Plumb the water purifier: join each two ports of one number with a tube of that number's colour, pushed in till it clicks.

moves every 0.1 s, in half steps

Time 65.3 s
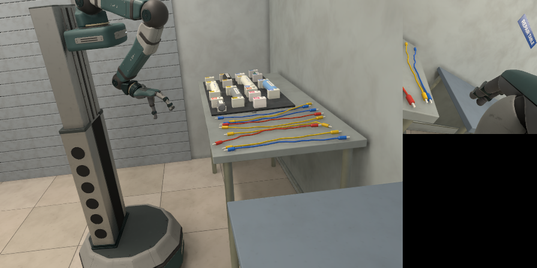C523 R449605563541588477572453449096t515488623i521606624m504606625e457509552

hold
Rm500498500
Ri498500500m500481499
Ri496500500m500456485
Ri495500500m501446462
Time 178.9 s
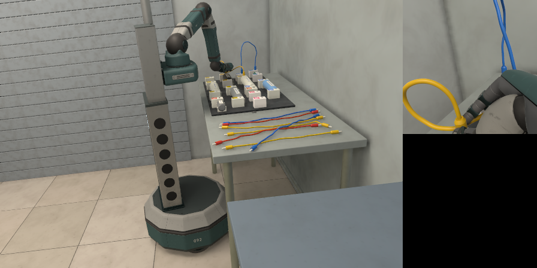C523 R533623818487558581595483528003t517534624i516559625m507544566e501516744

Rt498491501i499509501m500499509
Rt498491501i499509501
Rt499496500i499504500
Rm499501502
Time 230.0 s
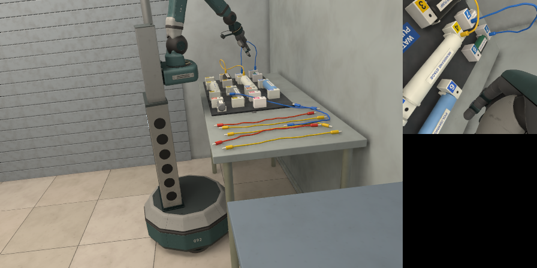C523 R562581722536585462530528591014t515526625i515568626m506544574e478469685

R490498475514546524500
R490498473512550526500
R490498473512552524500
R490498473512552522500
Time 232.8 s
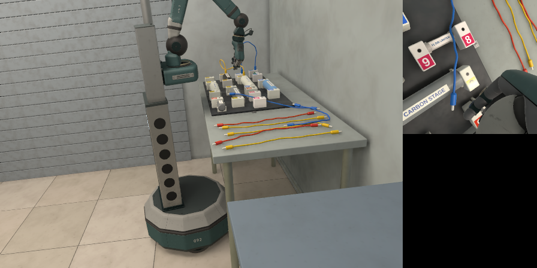C523 R536588686466574558507563423014t515526625i515568626m506544574e484470677

R476546479487554518500
R478560479486552516500
R478574479484550517500
R479584483484548517500
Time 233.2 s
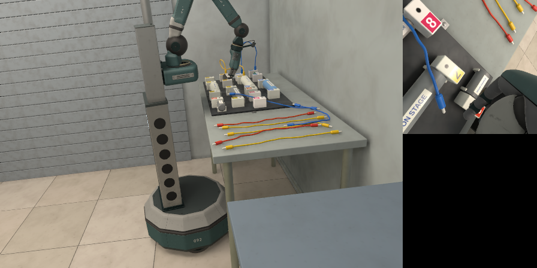C523 R532600681479576561470555422014t515526625i515568626m506544574e494473675

R481586485484546515500
R484578486486540512500
R486564488487532510500
R491538493491520508500
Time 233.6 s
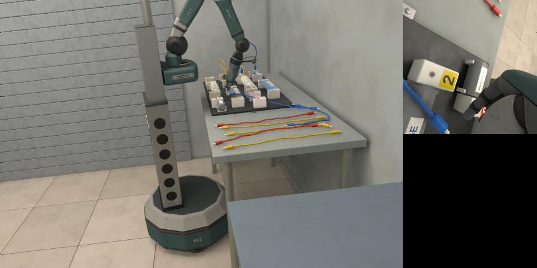C523 R529617677489581558444543429014t515526625i515568626m506544574e509481672

hold
hold
hold
R505506503502496512500i500499500
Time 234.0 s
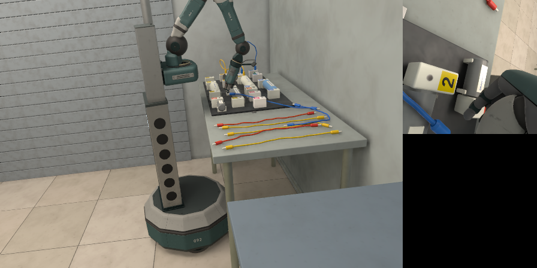C523 R528618677490582557440541431014t515526625i515568626m506544574e511482672

R511514504504494526500
R517522507506492539500
R520528509507490545500
R516532510509490543500
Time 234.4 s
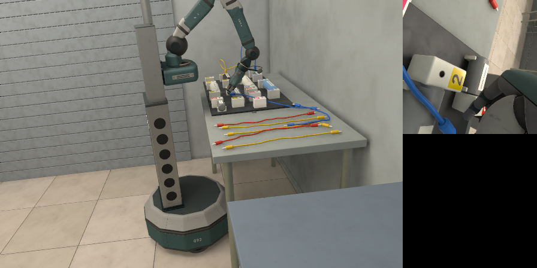C523 R530622679468574559435528429014t515526625i515567626m506544574e524493673

R512532510508490535500
R504528512503492520500
R498524511501496508500t500501500
R495514507t500505499i500495499m500500499
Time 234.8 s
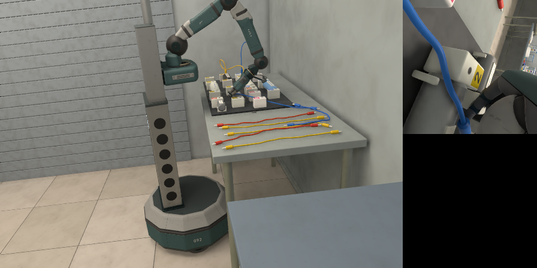C523 R531628681452565559435519426014t515527625i515567626m506544574e534505674

R496508503t500503500i500497500m499500500
R500504500t500504499i500497499m500500499
R500504500500500500500t500503500i500497500m500500501
Rt500504500i500497500
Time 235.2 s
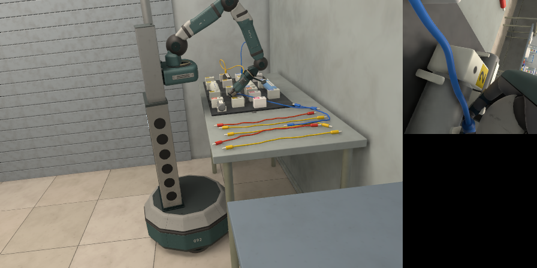C523 R531629681452566559436519426007t515531624i515563625m506544574e534506674

hold
Rt500504500i500496500
Rt500504500
Rt500504500i500496500
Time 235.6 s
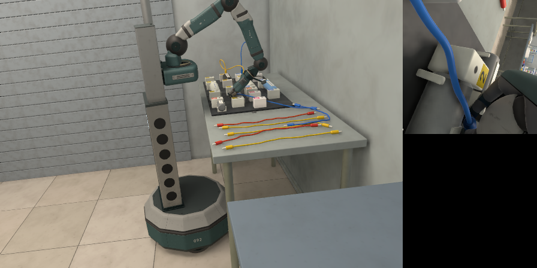C523 R531629681452566558436519426001t515535624i516559625m506544575e534506675

Rt500504500i500496500
Rt500504500i500496500
Rt500504500i500495500
Rt500499500
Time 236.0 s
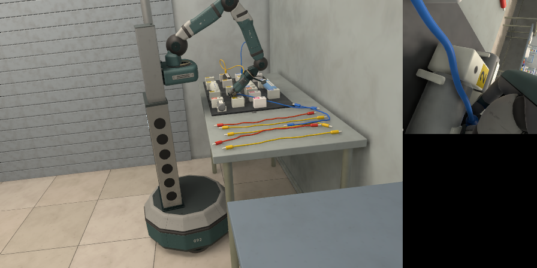C523 R531629681452566558436519426000t515539624i516555626m506544575e534506675

Rt501503499i501496498m500500499
Rt501507497i501493496m500500497
Rt501510497i501493497
Rm500500497
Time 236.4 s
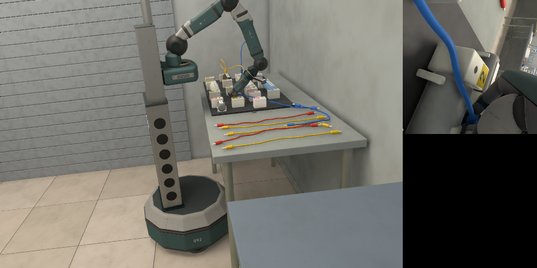C523 R531629681452566558436519426000t515541624i517552624m506544572e534506675

Rm500500497
Rm500500497
Ri501492497m500500497
Rm500500497
Rm500500497
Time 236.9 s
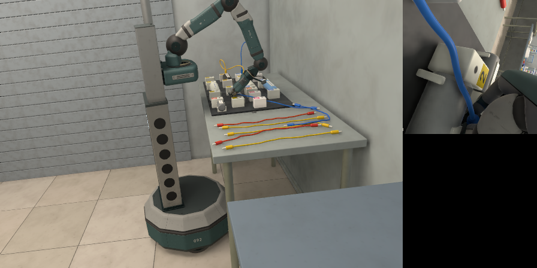C523 R531629682452566558436519426000t515541624i517553625m506544567e534506675

Rm500500497
Rm500500497
Rt501506498i501495498
Rt500502499i500498499m500500501
Rt500499500i500501500
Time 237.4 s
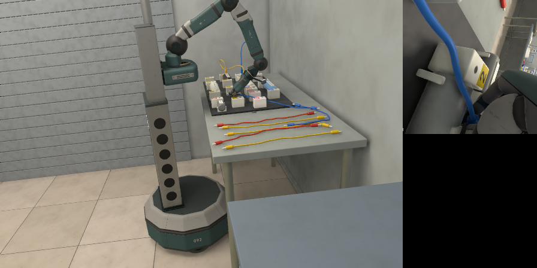C523 R531629682452566558436519426000t515541624i516553625m506544565e534506675

Rt500497500i500503500
Rt500495500i499505500
Rt500488500i499512500m500499503
Rt500489501i499511501m500500505
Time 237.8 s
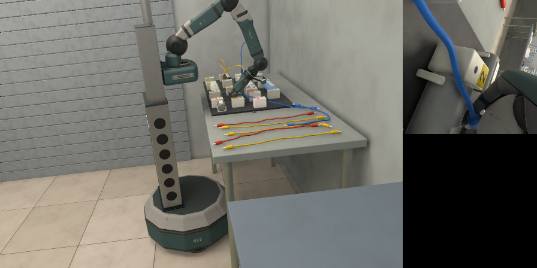C523 R531629681452566558436519426005t515533624i516562625m506543568e534506675

Rt500492501m500500505
Rt500495500i499503500m500500505
Rt501496500
Ri500501500
Rt501498500m500500501
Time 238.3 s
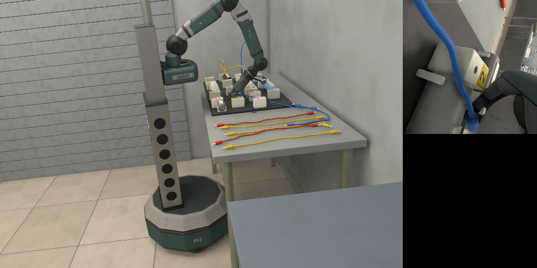C523 R530629681452566558436519426015t515526624i515567625m507543574e534506675

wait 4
R500498500
R505488493500502500500t501499501
R508472489500504500500
R510446486500506500500t500501500
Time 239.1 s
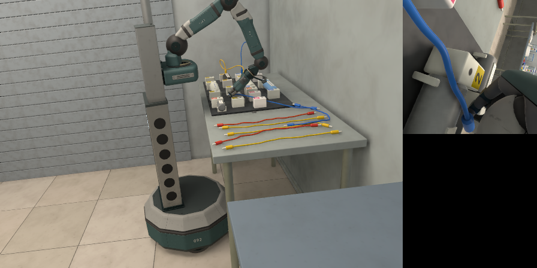C523 R532626680453566559435519427016t515525625i515567625m507543574e533504673

R506424489500504500500
R505422491
R501436496500502500500
R502464498
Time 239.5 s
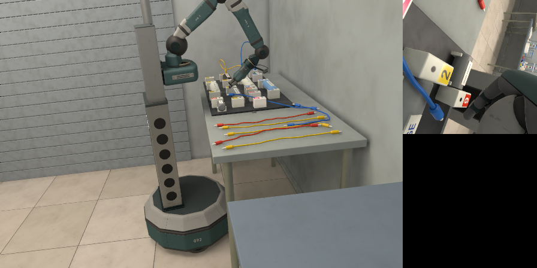C523 R532612679455566560433520429014t515526624i515567625m507543574e525494672

hold
hold
hold
R499472492500502500500
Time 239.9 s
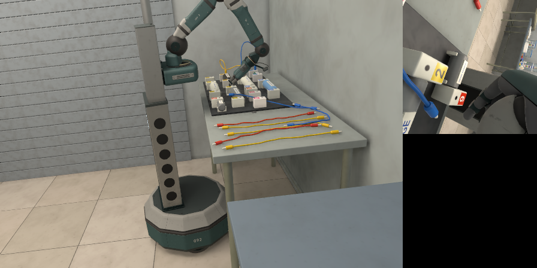C523 R533610678455566560433519429014t515526624i515567625m507543574e524493672

R497440484500506500500
R494410475500510500500
R491394469500512502500
R491394459500516502500
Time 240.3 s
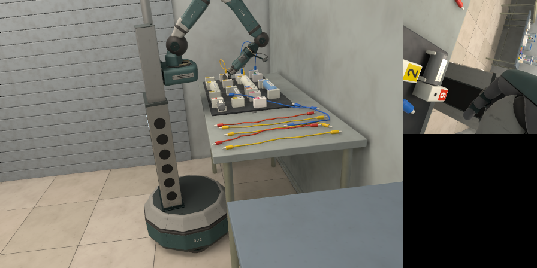C523 R532594674459566563428520433014t515526624i515567625m507543574e514484670

R489406447500522500500
R487434429500528500500
R485462419500532502500
R485486421500532502500
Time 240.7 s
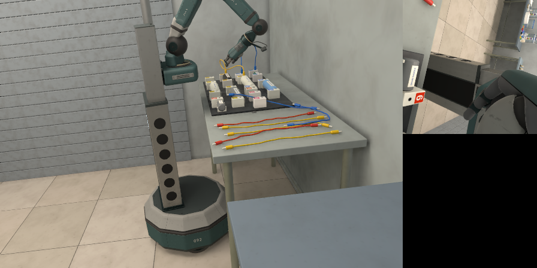C523 R530580661472566570417520448014t515526624i515567625m507543574e503478663

R488496435500526502500
R492500463500516500500
hold
hold
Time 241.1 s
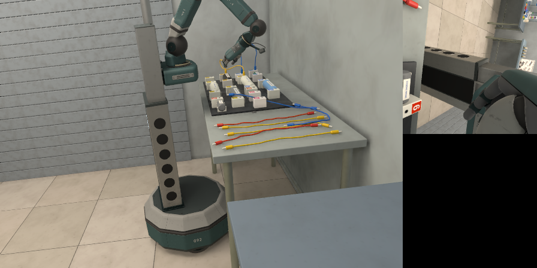C523 R528579651481566573411520459014t515526624i515567625m507543574e501479657

hold
R499500520496492490500
R499498543491484481500
R496498565487478470500
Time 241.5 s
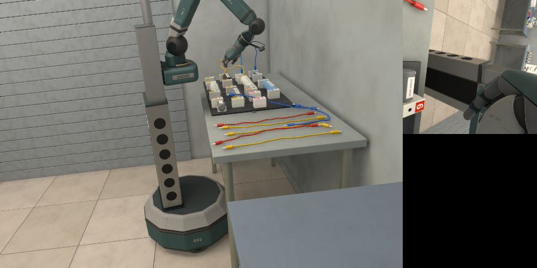C523 R528579656482569570415524454014t515526624i515567625m507543574e498476661

R496506576486474464500
R495532572488472461500
R498560561490474465500
R499580543494482475500
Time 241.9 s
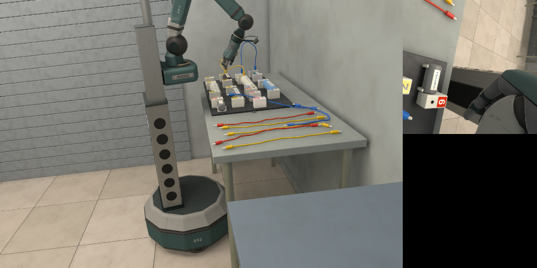C523 R528586670488579561433539437014t515526624i515567625m507543574e488471671

R498588527497488484500
R499588516498492490500
R500586510499494492500
R499584508499496492500
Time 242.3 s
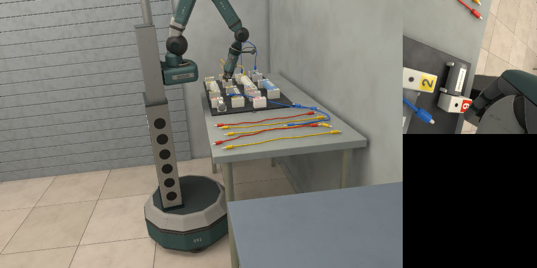C523 R528604675490580559441543432014t515526624i515567625m507543574e497474672

R499584508499496492500
R500576510
R497566509499498496500
R499540506
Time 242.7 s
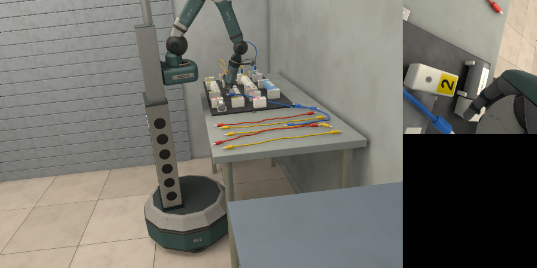C523 R528620676492581558444545430014t515526624i515567625m507543574e510482671

hold
R500500502500500498500
hold
hold
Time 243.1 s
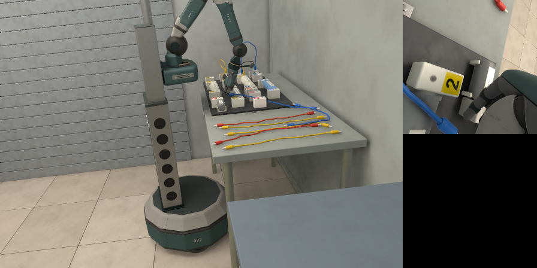C523 R528622677493581558445545430014t515526624i515567625m507543574e512483671

R506502499500502514500
R510506500501502528500
R516512501501502542500
R517516503502502548500
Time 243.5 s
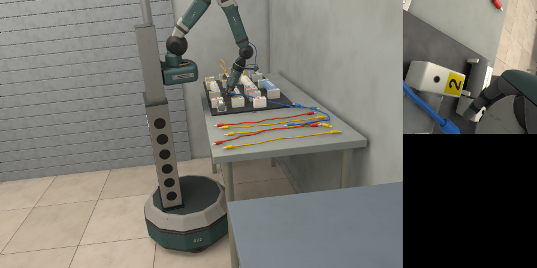C523 R529623677480578559437535431014t515526624i515567625m507543574e519488671

R513520506501500544500
R509524507499500535500
R503526508499498518500
R499524508501496506500t500505500i500495500
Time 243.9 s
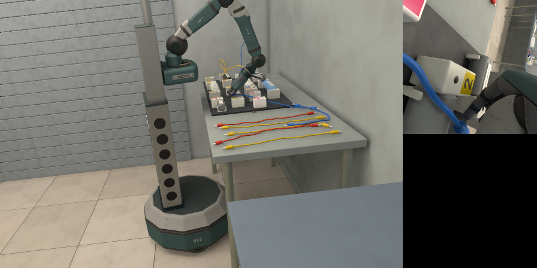C523 R530627678461571559430519431014t515526624i515567625m507543574e531501672

R497514507
R498506502t500505500i500495500
Rt499504500i500495500
Rt499504500i500495500
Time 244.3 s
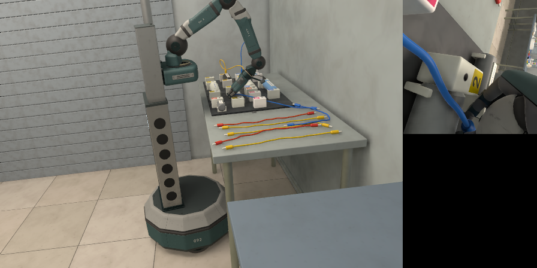C523 R530629679460571558431519430006t515532624i515562626m507543574e532503673

Rt500504500i501494500
Rt500504500i501494500
Rt500505500i500494500
Rt500505500i500494500
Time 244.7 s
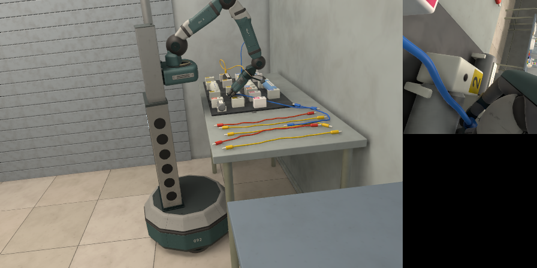C523 R530629679460571558431519430000t515536625i516555626m507543574e532503672

Rt500501500i500497499
Rt501505498i501493497m500500499
Rt501507497i501492497m500500497
Rt501507497
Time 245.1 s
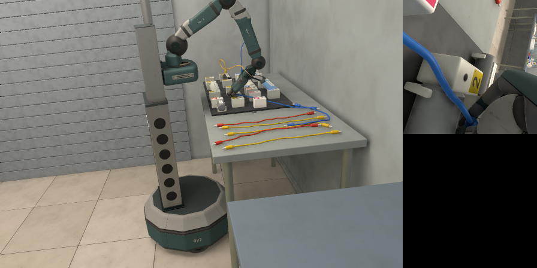C523 R530629679460571558432519430000t515539624i517551625m507543573e532503672

Rt501507498i501494498m500500497
Rm500500497
R498502500t501507498i501494498m500500497
Ri501493498m500500497
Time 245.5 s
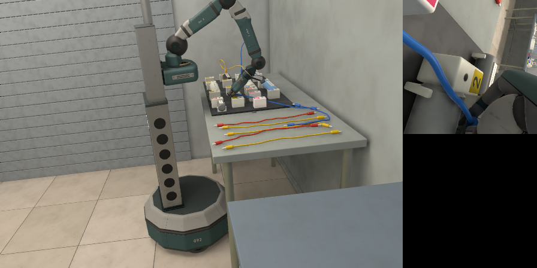C523 R530629679460571558432519430000t515539624i517551625m507543568e532503673

R500500500m500500497
Rt501507498m500500497
Rt501508498i501492497m500500497
Rm500501498
Rm500501498
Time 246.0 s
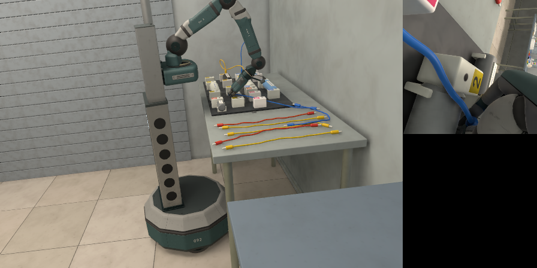C523 R530629679460571558432519430000t515539624i517551625m507544563e532503673

Rt502509497m500501499
Rt501507498i501494498
Rt500502499i500498499
Rt500499500i500501500m500499501
Rt500497500i500503500
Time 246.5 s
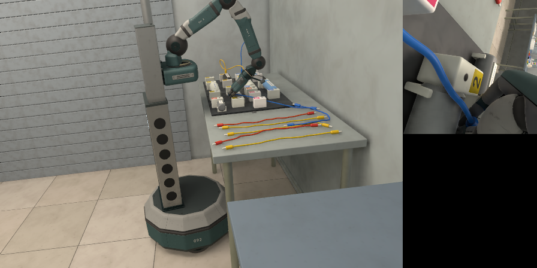C523 R530629679460571558432519430000t515538624i517552625m507544564e532503673

Rt500495500i499505500
Rt500486500i498516500m500499503
Rt501490500i499513500m500500507
hold
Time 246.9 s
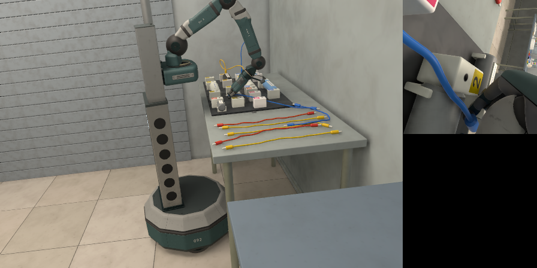C523 R530629679460571558432519430013t515527624i515566625m507543569e532503673

Rt500499500m500500503
Rm500500502
Rm500500502
hold
Rm499500502
Rm499500502
R500498498
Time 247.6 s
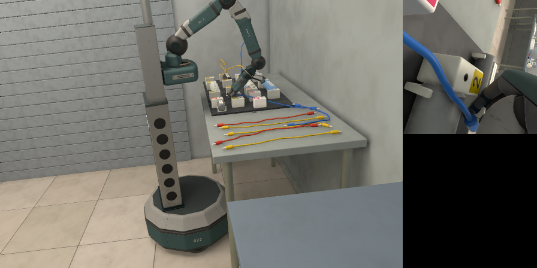C523 R530629679460571558432519430014t515526624i516567625m506543573e532503672

R503488493500504500500
R506472487500506500500
R508444487500506500500
R506422489500504500500
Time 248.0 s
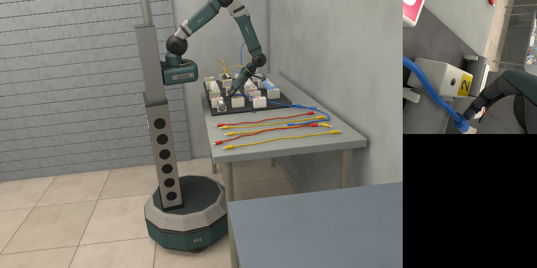C523 R531623677462571559429519432014t515526624i516567625m506543574e529499671

R503422493
R501436496500502500500
R502464498
hold
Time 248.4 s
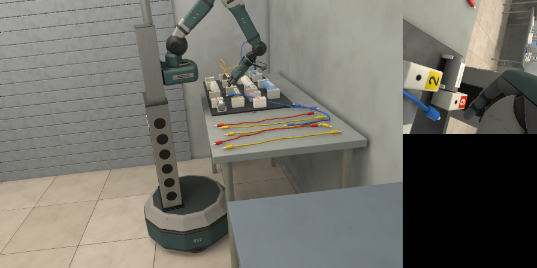C523 R532610676463571560428519433014t515526624i516567625m506543574e521490671

hold
hold
R497472492500502500500
R495440485500506500500
